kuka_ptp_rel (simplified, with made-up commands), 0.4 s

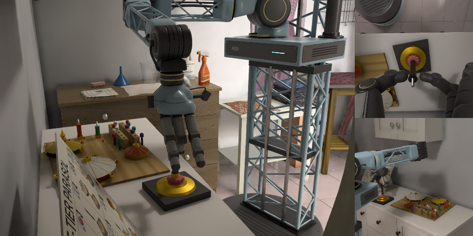R joints 28 87 80 101 -89 79 5, 696 222 931, 0 1 -100, 38 93 0, 25, tips 0 -26 158, 30 123 158, 0 23 160, -30 125 157. Torso joints 637. Base. Camera 1204 898 1283, -58 -76 -30, -79 61 -2

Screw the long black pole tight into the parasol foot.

PTP_REL {A1 0.08, A2 0.00, A3 0.10, A4 0.40, A5 -0.29, A6 -0.05, A7 -33.90}
GRIP(25.6)
SET_index({index_x 0.0, index_y 0.6, index_z -1.0})
SET_torso({t1 -1.0})
